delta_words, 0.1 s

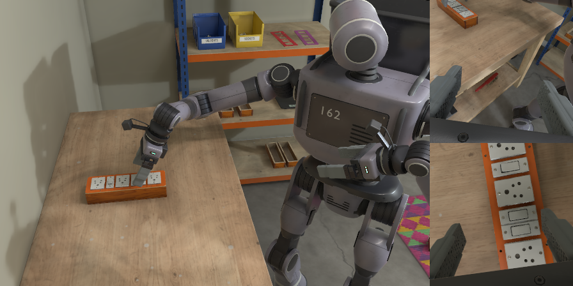R -231 753 981, -46 89 -6, -15 -1 99, 94. L 291 596 813, -66 46 59, 67 1 74, 94. Camera 852, 0 55 83, 100 0 0

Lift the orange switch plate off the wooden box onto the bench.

R left 1 down 1 away 2 tipaway 0 L right 0
